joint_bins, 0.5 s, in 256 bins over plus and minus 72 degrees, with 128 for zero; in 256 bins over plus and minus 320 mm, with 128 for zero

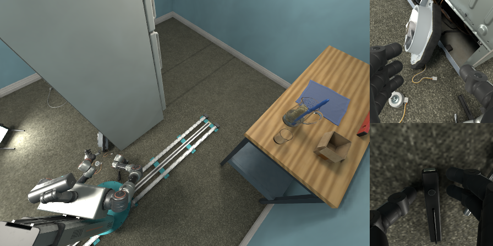R joints 41 1 -102 67 48 -63 -53, 424 51 23, -5 5 -100, -69 72 7, 37, tips 0 -28 145, 23 26 146, 0 26 146, -23 98 133. L joints -13 16 -34 135 -36 -83 141, 447 259 350, 74 25 -62, 32 -95 0, 71, tips 0 45 145, 23 -43 147, 0 -44 146, -23 -44 147. Torso joints 187. Base. Camera 103 -655 1855, 47 4 -88, 15 -99 3

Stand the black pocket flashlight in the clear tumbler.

127 127 128 124 129 130 125 77 128 128 128 128 128 128 128 128 128 128 128 128 128 128 128 128 128 128 128 145 128 128 128 128 128 128 128 128 128 128 128 128 128 128 128 128
